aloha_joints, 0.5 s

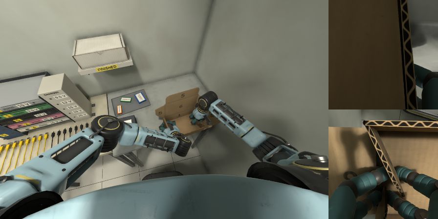R joints 17 36 -34 92 39 -86 -77, 437 -254 814, 2 1 -100, -27 96 0, 0, tips 21 6 125, 19 23 127, -19 7 128, -19 -9 128. L joints 55 -10 -120 75 15 -92 37, 414 -55 833, 75 20 -63, -26 96 0, 7, tips 19 13 129, 19 -10 128, -19 -10 128, -19 12 128. Torso joints 794. Base. Head -7 57. Camera 118 -8 1481, 54 -6 -84, -12 -99 0
[0.968, -0.179, -2.087, 1.311, 0.266, -1.606, 0.654, 0.06, 0.019, 0.013, 0.129, 0.019, -0.010, 0.128, -0.019, -0.010, 0.128, -0.019, 0.012, 0.128, 0.295, 0.631, -0.596, 1.612, 0.682, -1.506, -1.343, 0.00, 0.021, 0.006, 0.125, 0.019, 0.023, 0.127, -0.019, 0.007, 0.128, -0.019, -0.009, 0.128, 0.794, 0.000, 0.000, 0.000, -0.117, 1.001]

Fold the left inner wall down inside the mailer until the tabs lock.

[0.972, -0.189, -2.104, 1.303, 0.272, -1.606, 0.665, 0.00, 0.019, 0.010, 0.128, 0.019, -0.007, 0.128, -0.019, -0.006, 0.127, -0.019, 0.006, 0.127, 0.293, 0.624, -0.606, 1.594, 0.670, -1.492, -1.346, 0.00, 0.023, 0.010, 0.124, 0.019, 0.020, 0.127, -0.019, 0.005, 0.128, -0.019, -0.007, 0.128, 0.792, 0.000, 0.000, 0.000, -0.117, 1.001]
